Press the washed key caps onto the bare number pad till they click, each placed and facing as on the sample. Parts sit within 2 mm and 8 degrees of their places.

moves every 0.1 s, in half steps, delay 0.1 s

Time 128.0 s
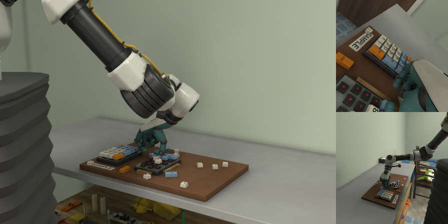C513 R483611580496600503415495552014t517526604i517568608m507544574r491540566l479539560e485544496

hold
Rt501500503
hold
R494504501t501499504
R494492501
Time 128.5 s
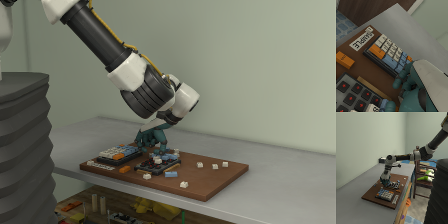C513 R484610580496600503415495552014t517527604i517568608m507544574r491540566l479539560e485544496

R497482500500502503500t501498505
R502476504500504500500
R516476511500508500500t500500501
R533482518500516497500t499501498
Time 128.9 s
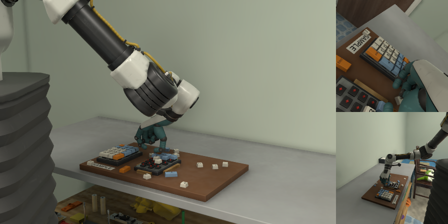C513 R485607582495600503416495554015t518525609i517568608m507544574r491540566l479539560e487542495

R549494527498524496500
R556504532496526495500
R556516534496528495500t500500499
R553526532496526495500
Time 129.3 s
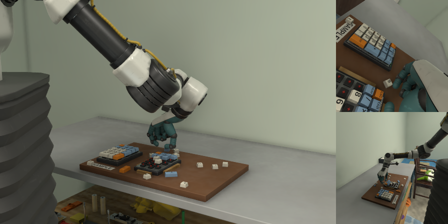C513 R496608587498600501426498568014t517526607i517568608m507544574r491540566l479539560e487541501

R541530526498520496500
R526524516500512497500
R511516508500508497500
hold
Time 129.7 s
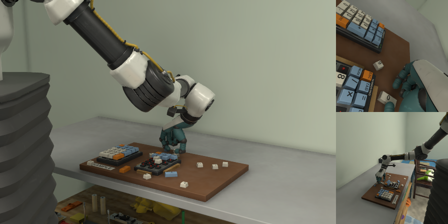C513 R502614591500600500434500575014t517526606i517568608m507544574r491540566l479539560e485543507

hold
hold
hold
R500504497t501505500i501494500
R500510497
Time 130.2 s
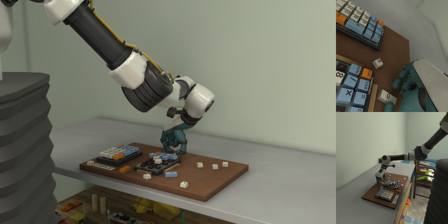C513 R502614591500600500434500575014t517526606i517568608m507544574r491540566l479539560e484543507

R498508499i501494500
Rt500502500i501494500
Ri501494500
R498496499t500501500i501494500
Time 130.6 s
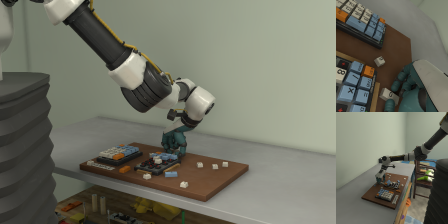C513 R502616591500600500434500575005t518532607i518560608m507544574r491540566l479539560e484543508

hold
Rt500500499i500499498l500500499
Rt500500499i500500498m500500499r499500499
hold
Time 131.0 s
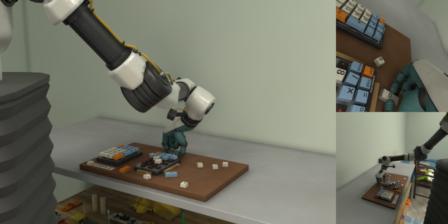C513 R502616591500600500434500575005t518531607i519558608m507544574r491540566l479539559e484543508

Rm500500498r500500498l500500499
Ri500499500
hold
hold
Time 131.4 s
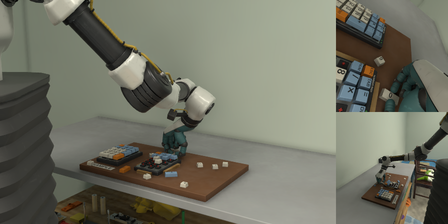C513 R502616591500600500434500575005t518531606i519558608m507544572r490540564l479539558e484543508

R498476499
R497458498500502500500t500501500
R494452491500510500500
R487462481500520500500
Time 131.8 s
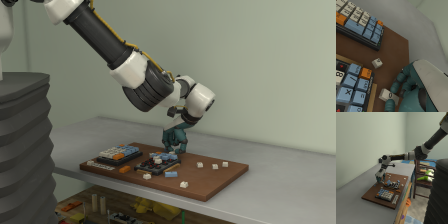C513 R502611591500600500435500576005t518531606i519558608m507544572r490540564l479539558e487542504

R475472466500540500500
R465480452500556500500
R458488444500564500500
R456492445502566501500
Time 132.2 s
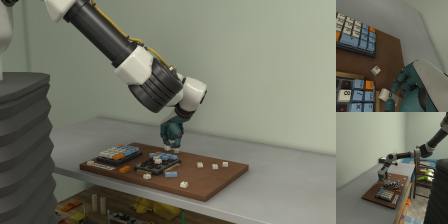C513 R498606584501600499459501591004t518531607i519558608m507544572r490540564l479539558e490538485

R454496446502568501500
R454498446500568500500
R454500444500570500500
R455500442500572500500
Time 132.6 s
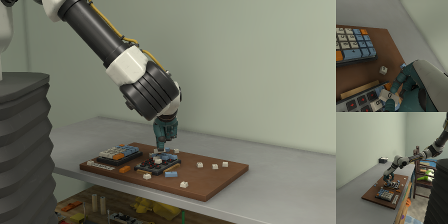C513 R489605573500600500504500600004t518531606i519558608m507544572r490540564l479539558e482542469

R457502446500570500500
R461504448498566499500
R470506462498548499500
R482508477498530499500
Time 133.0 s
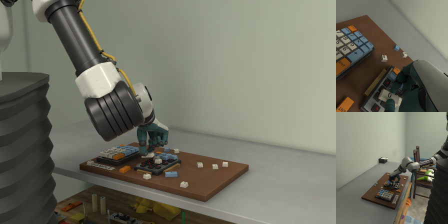C513 R481606562500600501547500588004t518531606i519558608m507544572r490540564l479539558e464550460

R491508492498514499500
hold
Rt500501499
hold
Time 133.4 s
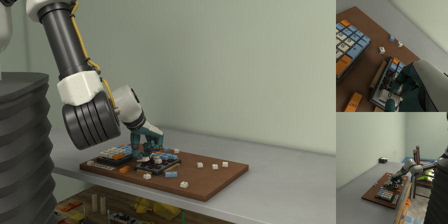C513 R480607560500600500555500583004t518531606i519558608m507544572r490540564l479539558e460551460

hold
Ri500498500
hold
R498498503
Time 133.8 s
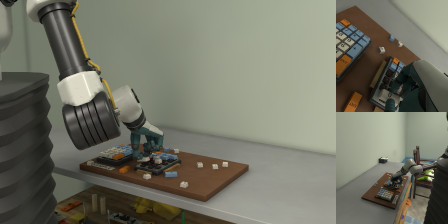C513 R480607560500600500555500583004t518532606i518558609m507544572r490540564l479539558e460552460

R497498505
hold
R498498503
hold
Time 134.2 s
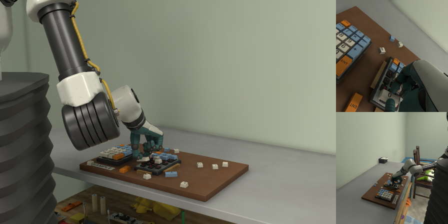C513 R480607560500600500555500583004t518532606i518558609m507544572r490540564l479539558e459552460

hold
R500504503500504500500
R500510503500506500500
R498512503
R498510503
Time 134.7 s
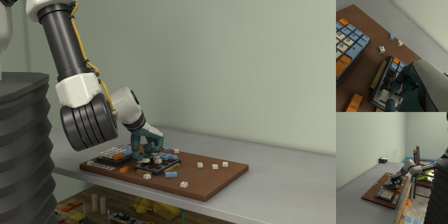C513 R480609561500600500557500582004t518532606i518558609m507544572r490540564l479539558e458553461

R499508502
R499504502
hold
hold
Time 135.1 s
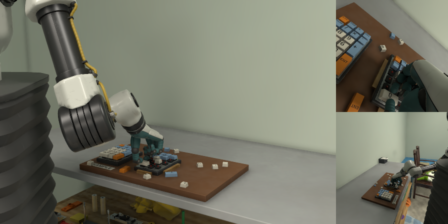C513 R480610560500600500557500582004t518531606i518558609m507543572r490540564l479539558e457553461

R499500502500508500500
R499500502500512500500
R499500502500510500500
hold
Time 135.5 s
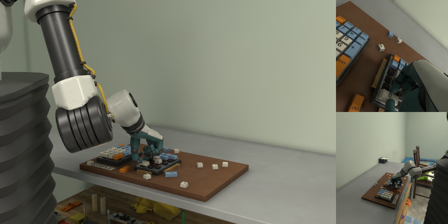C513 R480610560500600500562500579004t518531606i518558609m507543572r490540564l479539558e455554461

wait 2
Rt500501500i500499500
Rt500499500i500501500
Rt500496500i500504500
Rt499494500i499506500
Ri499510499m500500501r500500501l500500501
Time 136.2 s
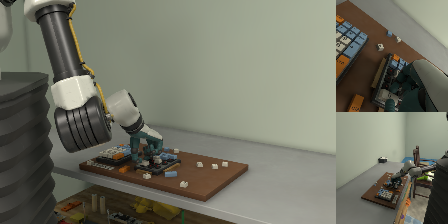C513 R480611560500600500562500578008t518529606i518560609m507544572r490540564l479539558e455554462

Rt500498500i499507499m500500502
Rr500500502
Rl500500501
R497496500
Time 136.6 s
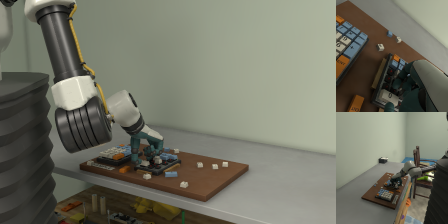C513 R480610560500600500562500578015t517526606i517568608m507543574r490540566l479539559e455554462

R497492500
R499488502
R498486503
hold
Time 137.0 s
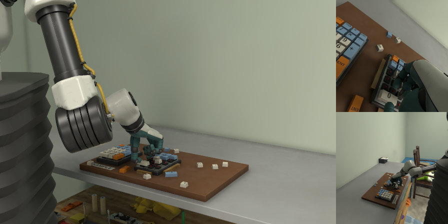C513 R480609560500600500562500578015t518526606i517568608m507543574r490540566l478539560e456554461

hold
R499498502
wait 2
R505498511502500497500
R511498520507500493500
R511500520507502493500
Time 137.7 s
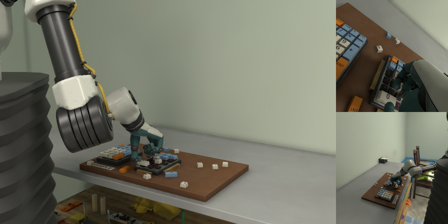C513 R481609562501600502562498578015t518526606i517568608m507543574r490540566l478539560e456554462

R505504513505500496500
R501510506
R500514503
R499516502
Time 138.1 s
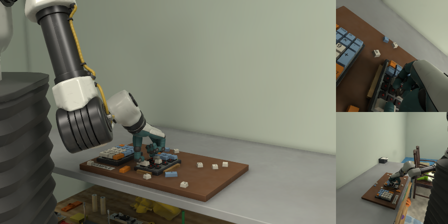C513 R482610564504600505562494578015t517526606i517568608m507543574r490540566l478539560e455555463

R499520502t500500501
hold
R502516501
hold
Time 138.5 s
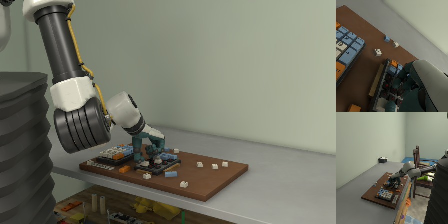C513 R482610564503600505562494578013t516527604i517568608m507543574r490540566l478539560e455555464

Rt501498503
Rt501498504
R502508501
R502494501
R501484506501504498500t501498505
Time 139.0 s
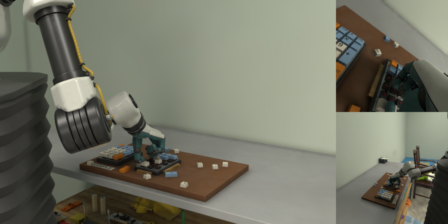C513 R482610564503600504562495578014t517527606i517568608m507543574r490540566l478539560e456555464

R499478512501508498500
R499478529500520500500t500500501
R501482552497536500500t500501498
R502492577496550502500
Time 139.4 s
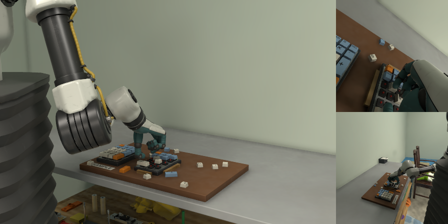C513 R483607569504600504572495570015t518525609i517568608m507543574r490540566l478539560e452558470

R504504593497558505500
R505516594497560505500
R505526587497556505500
R502530567498544503500
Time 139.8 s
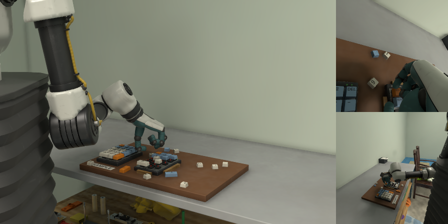C513 R484610586501600501593499537015t518526607i517568608m507543574r490540566l478539560e442563498

R500526542499528502500
R499514519500514500500
R499504504
hold
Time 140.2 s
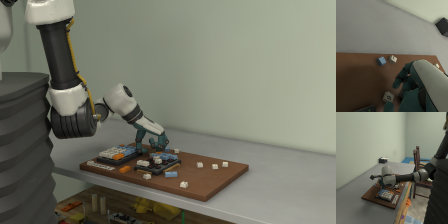C513 R484614592500600500597500524015t518526607i517568608m507543574r490540566l478539560e440562508

hold
hold
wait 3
R500496497
hold
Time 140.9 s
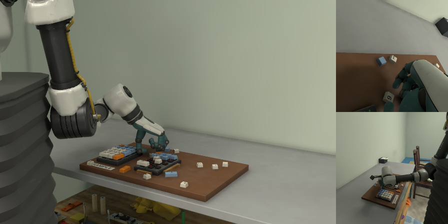C513 R484614592500600500597500524015t518526607i517568608m507543574r490540566l478539560e440562508

hold
hold
R498504499500502500500t500505499i501495500
R500510497
R500510497
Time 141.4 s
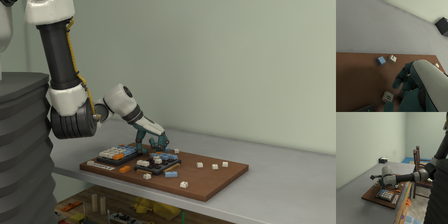C513 R484615592500600500597500523011t518528607i518566608m507543574r490540566l478539560e440562508

Ri500495500
R498498499i500495500
Rt500501500i500495500
Rt500503500i501495500
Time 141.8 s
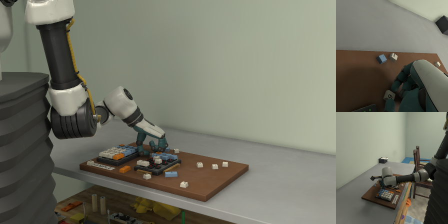C513 R485616592500600500597500523005t518531606i518560608m507543574r490540566l478539560e440562507

Rt500504500i501495500
Rt500500499i500499499
Rt500500499m500500499r500500499l501500499
hold
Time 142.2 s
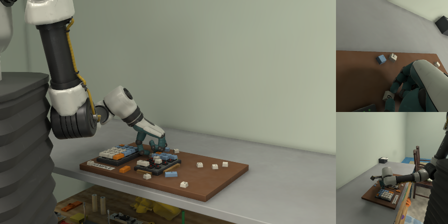C513 R484615592500600500597500523004t518532607i518558608m507543574r490540566l478539560e440562507

Rr500500498
hold
hold
R497478500
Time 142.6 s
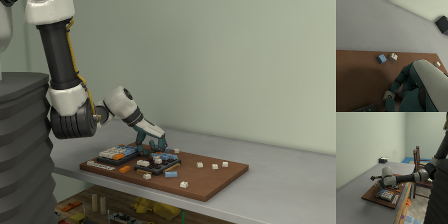C513 R484616592500600500597500523004t518532606i518559608m507544573r490540564l479539559e440562507

R498458499500502500500
R502452490500510500500
R506460477500522500500
R513472458498540499500
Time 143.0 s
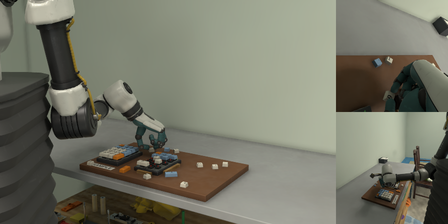C513 R485609590500600500598500519004t518532606i518558608m507544573r490540564l479539558e441562507

R520478440498556499500
R522488430500566500500
R523494426500570500500
R520500429498568499500
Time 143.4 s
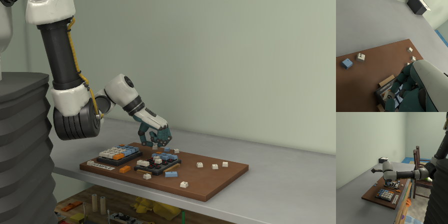C513 R489606579500600501598500481004t518532606i518558608m507544573r490540564l479539558e444562505

R519502438498562499500
R514504456497544500500
R507506476499524502500
R501504488499510502500
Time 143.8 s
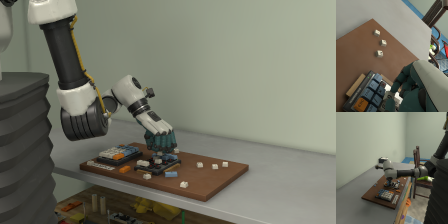C513 R492607568500600500585500447004t518532606i518558608m507544573r490540564l479539558e449561504

hold
hold
hold
R498500503500502500500
R499506504500504500500
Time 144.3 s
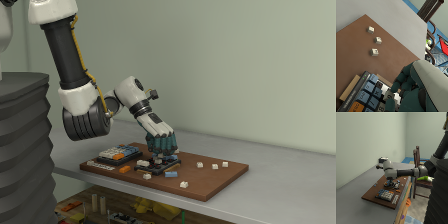C513 R492607567500600500583500445004t518532606i518558608m507544573r490540564l479539558e449561504

R498508503
R497508500
R498506499
hold
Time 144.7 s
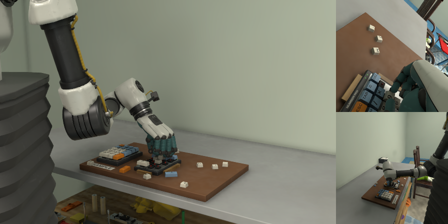C513 R492609567499600500582500443004t518532606i518558608m507544573r490540564l479539558e448561505

R498500499
hold
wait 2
Ri500499500
Rt500498500i500502500
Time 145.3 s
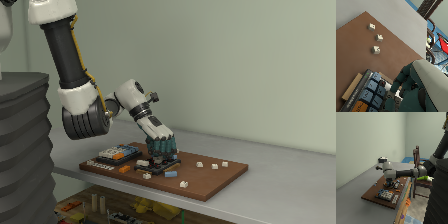C513 R492610567500600500582500443004t518532606i518558608m507544573r490540564l479539558e448561505

Rt500495500i500505500
Rt500493500i499509500r500500501
Rt500497500m500500501l500500501
hold
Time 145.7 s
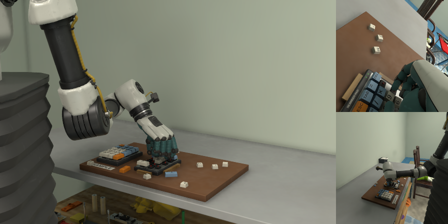C513 R492610567500600500582500443014t518526606i518566608m507543573r491540565l479539559e448561505

Rr500500501
hold
R498494499
R498492499
R500490500
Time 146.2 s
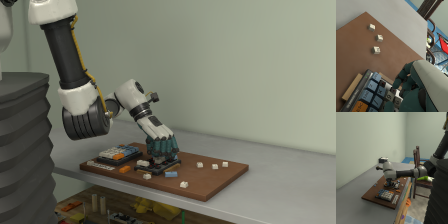C513 R492610567500600500582500443014t518527606i517567608m507544574r491540566l479539559e448561505

R499490502
hold
hold
hold
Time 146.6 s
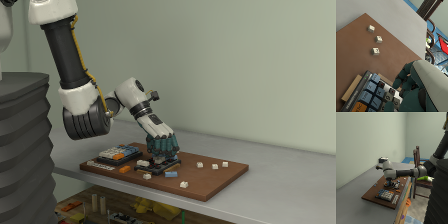C513 R493609567500600500582500443014t518527606i517567608m507544574r491540566l479539559e449561505

R508498491497500493500
R517498485494500491500
R519500484494500491500
R511502491
R502508494
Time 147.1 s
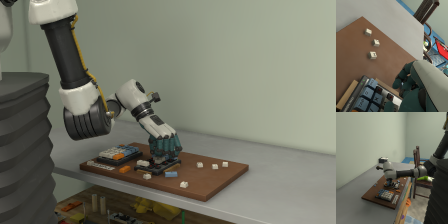C513 R496609565504600497582495444014t518527606i517567608m507544574r491540566l479539559e450561504

R498512499
R497516500
R498518499t500499501
R498516499t500498502
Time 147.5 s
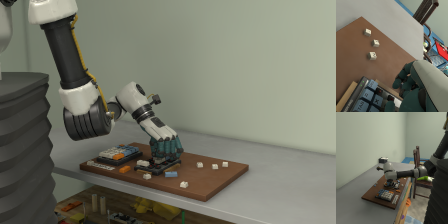C513 R496610565505600497582494444013t517528604i517567608m507544574r491540566l479539559e449561504

hold
Rt501497504
Rt501497505
Rt502496505
R498506496t502496506
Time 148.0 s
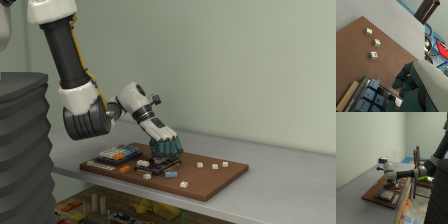C513 R496611565505600498582495444012t516528604i517567608m507544574r491540566l479539559e450561504

R498494496
R498484503t502495505
R497478515498496499500
R496478544500490500500
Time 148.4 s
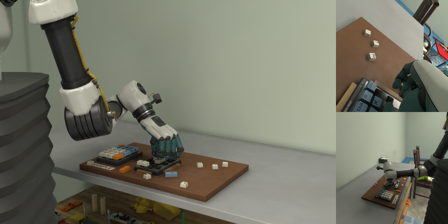C513 R496608566504600497583495444017t518524609i517567608m507544574r491540566l479539559e450561504

R497482578502482501500t499502498
R497492610500474503500t499503497
R499502631502470504500
R498516635502468504500
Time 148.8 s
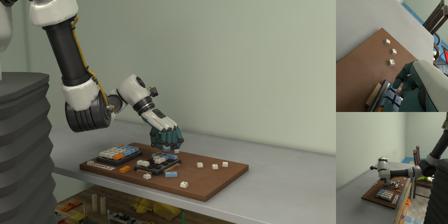C513 R496607585503600498591497458015t517526607i517567608m507544574r491540566l479539559e447558520

R500526626504470505500
R499528599503476502500
R498524562503484502500
R498516528
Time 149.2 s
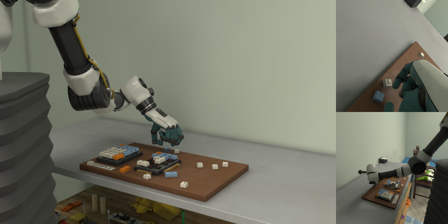C513 R496613606500600499596500473015t517526607i517567608m507544574r491540566l479539559e445549538

hold
hold
R498496499
hold
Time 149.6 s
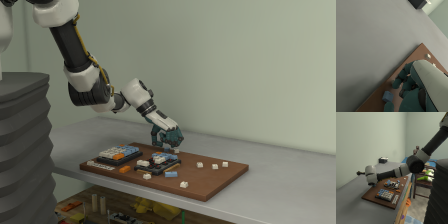C513 R496614607500600500597500474015t517526607i517567608m507544574r491540566l479539559e445549539

R498498499t500504500i500495500
R500504497500498500500
R499510494t500504500i501495500
Rt500503500i501495500
Ri501495500
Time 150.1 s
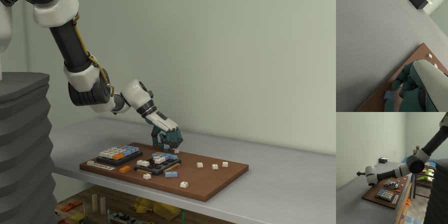C513 R496616607500600500597500475008t517530607i518562608m507544574r491540566l479539559e445549539

Rt500502500i500495500
Rt500503500i500495500
Rt500503500i500495500
Rt500500499i500499499
